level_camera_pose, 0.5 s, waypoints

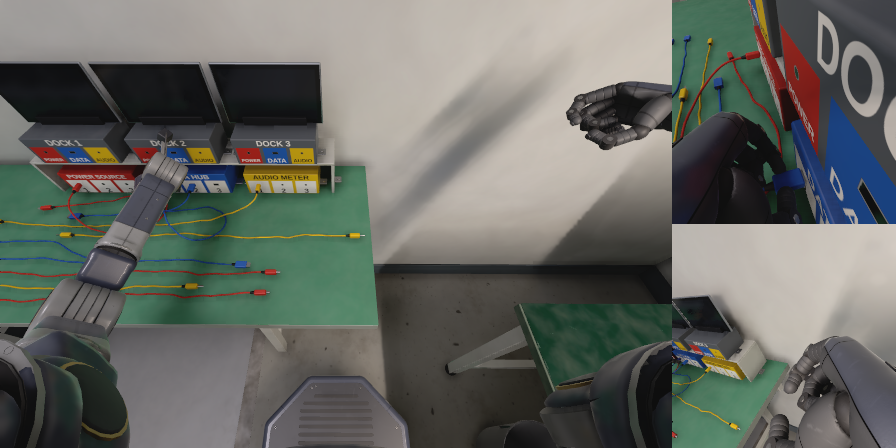R 384 268 374, -81 56 -16, -20 0 98, 11, tips 17 29 107, 18 66 108, 6 43 74, -10 40 66, -22 39 60. L -484 579 541, -3 87 49, 100 1 4, 5, tips 17 -32 107, 18 -60 108, 7 -45 63, -10 -43 56, -22 -42 51. Base. Head 0 54. Camera 1411, 0 81 59, 100 0 0
R596567344419556484480500598011t500500500i500500500m500500500r500500500l500500500 L379645385497587549600501504005t500500500i500500500m500500500r500500500l500500500 B500500500 E500500

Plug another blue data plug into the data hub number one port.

R596567344419556484480500598012i500499500 L379645386496587549600503504000t503479487i505522485l501500500 E499499
